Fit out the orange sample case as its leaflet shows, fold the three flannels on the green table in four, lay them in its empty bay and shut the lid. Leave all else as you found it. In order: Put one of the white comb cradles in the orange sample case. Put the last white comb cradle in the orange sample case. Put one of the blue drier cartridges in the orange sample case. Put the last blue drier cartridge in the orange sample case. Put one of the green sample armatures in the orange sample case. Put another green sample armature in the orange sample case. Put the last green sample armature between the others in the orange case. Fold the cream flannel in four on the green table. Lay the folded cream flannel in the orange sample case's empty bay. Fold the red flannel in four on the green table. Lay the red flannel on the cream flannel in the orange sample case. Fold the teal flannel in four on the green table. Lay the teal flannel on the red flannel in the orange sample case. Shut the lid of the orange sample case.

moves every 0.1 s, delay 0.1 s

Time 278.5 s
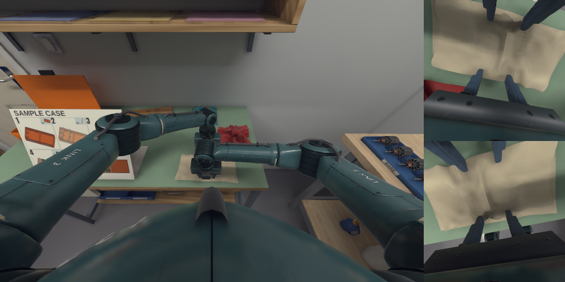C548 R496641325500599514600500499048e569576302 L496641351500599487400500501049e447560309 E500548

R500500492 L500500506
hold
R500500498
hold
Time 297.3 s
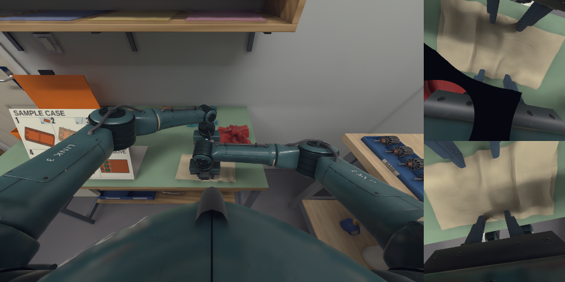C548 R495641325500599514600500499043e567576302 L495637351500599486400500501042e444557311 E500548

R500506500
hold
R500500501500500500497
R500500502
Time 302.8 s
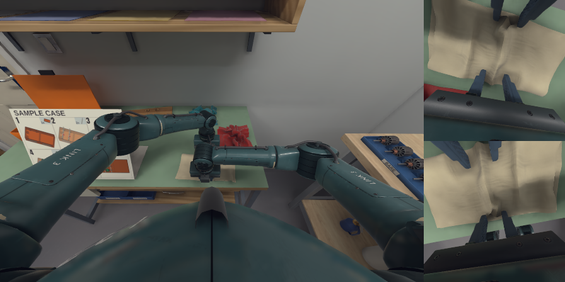C548 R495644323500599515600500500031e568577302 L496643350500599487400500501033e445560310 E500548

hold
R500502500500500501492 L499501500499500500490
hold
R500502500499500500497
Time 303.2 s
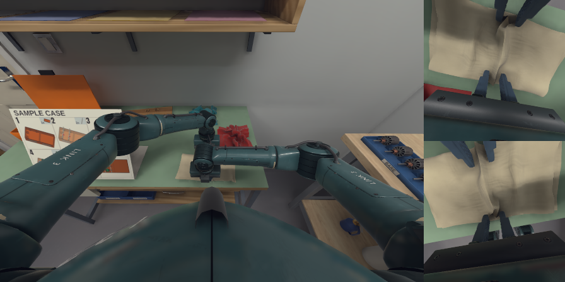C548 R495644323500599515600500500023e568577302 L495643350501599486400501501023e445560310 E500548

hold
R499502501500500500493 L499502500500500501490
hold
R500502500500500500497
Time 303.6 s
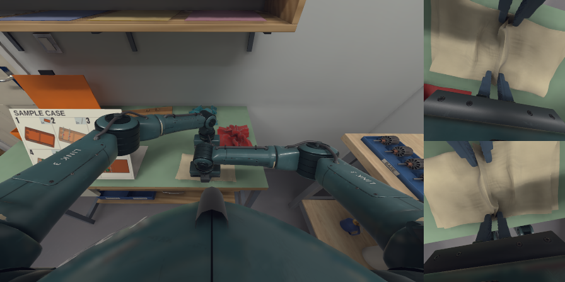C548 R495644323500599514600500500014e568577302 L496643350500599486400500501014e445560310 E500548

hold
R500502500500500500494 L499501500500500500493
R500502500500501500494 L499502500500500500493
L499502500
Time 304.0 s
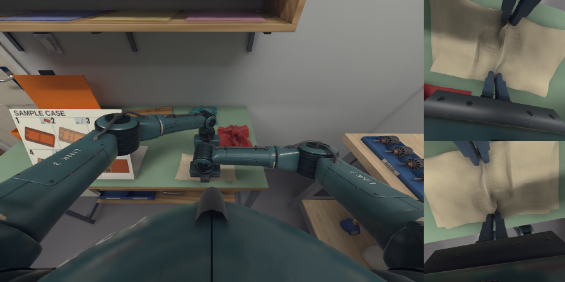C548 R495643323500599515600500500006e568577302 L495643350500599486400500501005e445560310 E500548

hold
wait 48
R501501503499500500500
R502499505
R502499507
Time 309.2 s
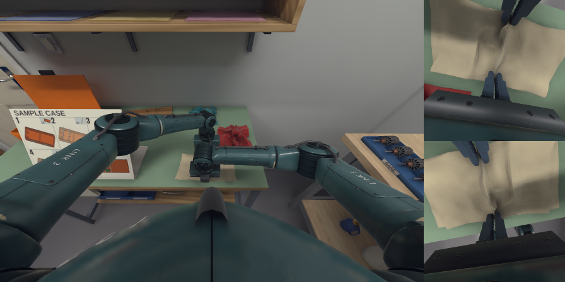C548 R495643324500599514600500499005e568577302 L495643350500599486400500501005e445560310 E500548

R501501507500500500490
R500501507
R500500506500500500510
R501500505500500499508
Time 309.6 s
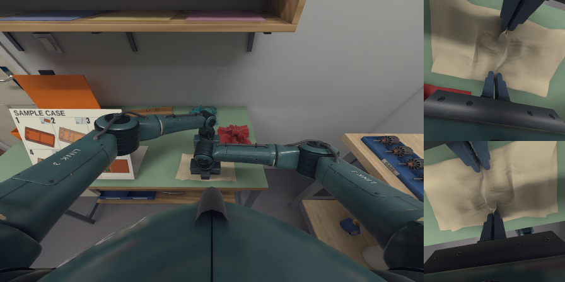C548 R495643326500599514600501499003e568576302 L495643350500599486400500501005e445560310 E500548

R500500503500500500516
R499499501
R499498501500500500518
R500498500501500500500
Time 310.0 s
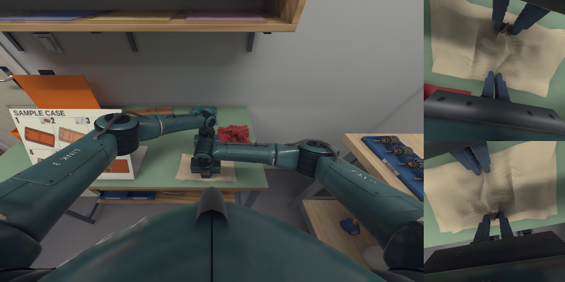C548 R495643327500599514600500499029e567576302 L495643350500599486400500501005e445560310 E500548

R500499499502500500507
R500500499502500500500
R500500499502500500508
R500500498502500500500
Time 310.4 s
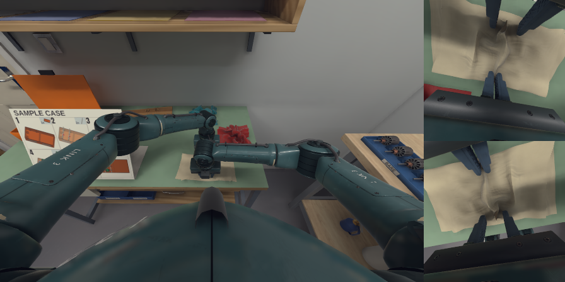C548 R495642327500599516600500499040e568576302 L495643350500599486400500501005e445560310 E500548

R500501498502500500500
R500501498
R500502497501500500500
R500502496
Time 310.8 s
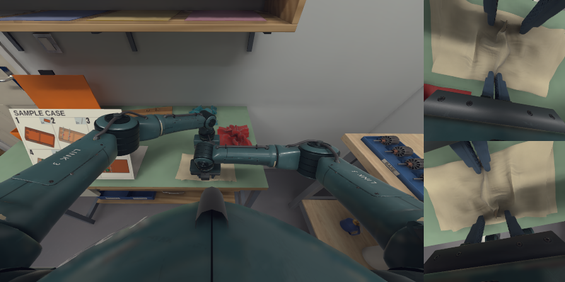C548 R495642326500598518600500499044e568576302 L495643350500599486400500501005e445560310 E500548

R500502496
hold
hold
hold
R500502500
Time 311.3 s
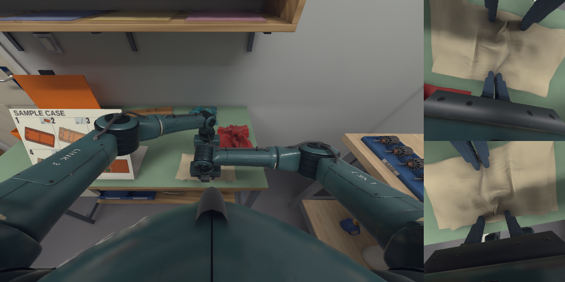C548 R495643324500598519600500500044e568577302 L495643350500599486400500501005e445560310 E500548

R500503500
R500504500
R500504499
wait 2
R500504499499500500490
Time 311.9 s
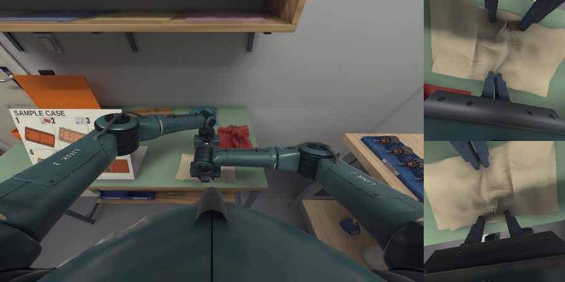C548 R495643325500598519600500499044e568577302 L495643350500599486400500501005e445560310 E500548

R500504499499500500490
R499504499500500500490
R499504500500500500490
hold
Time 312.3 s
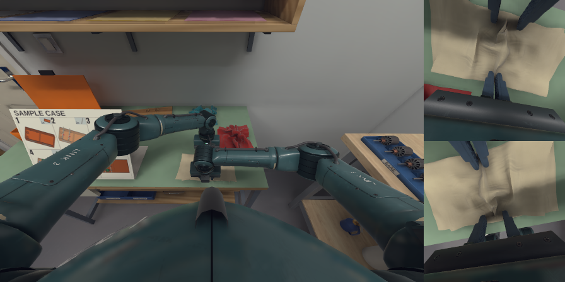C548 R495643324501598519600500499028e568577302 L495643350500599486400500501005e445560310 E500548

R500504500499500501497
hold
R501504500500500500500
hold
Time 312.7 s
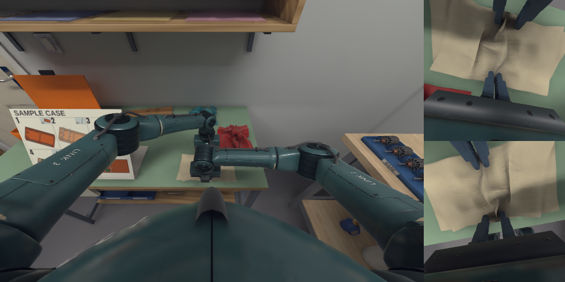C548 R495643324500598519600500500024e568577302 L495643350500599486400500501005e445560310 E500548

hold
R500504500500500500490
hold
R500504499500500500497
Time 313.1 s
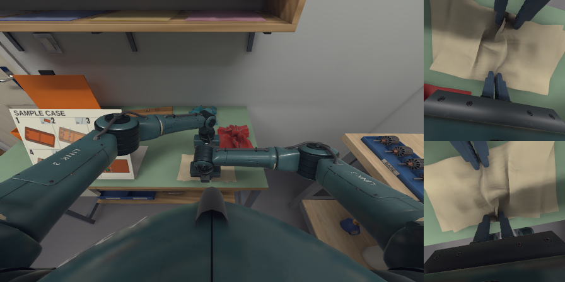C548 R495643325500598519600500500016e568577302 L495643350500599486400500501005e445560310 E500548

hold
hold
hold
R500504499499500500493
R500504499499500500493
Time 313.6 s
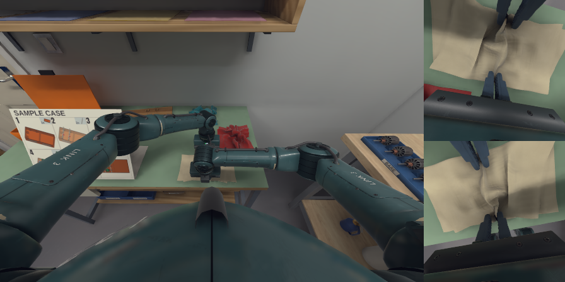C548 R495643324500598519600500499015e568577302 L495643350500599486400500501005e445560310 E500548

hold
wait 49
R500499500 L499496500
R500494500e502494503 L499491500
R500490500500500500495 L500488501
